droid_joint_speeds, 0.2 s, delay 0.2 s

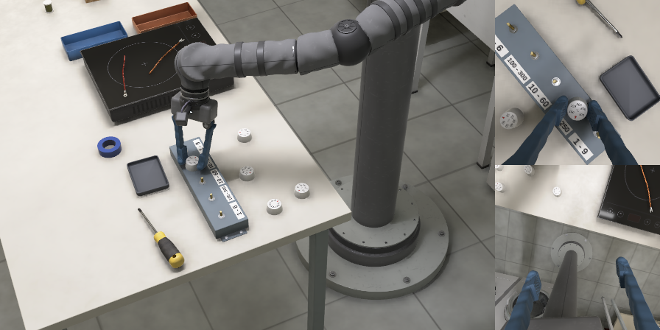R joints 115 34 -79 125 -100 120 -133, 327 -94 345, 0 0 -100, 11 -99 0, 124. L joints 80 -3 -90 44 -140 94 46, 704 -3 52, 24 11 -97, 41 -91 0, 33. Camera 1427 1086 1327, -45 -55 -71, -75 66 -4

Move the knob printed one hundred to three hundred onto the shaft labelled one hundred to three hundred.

[0.00, 0.00, -0.01, -0.01, 0.00, 0.00, -0.01, 0.00, 0.06, 0.01, 0.00, 0.02, 0.03, 0.05, -0.03, 1.00]
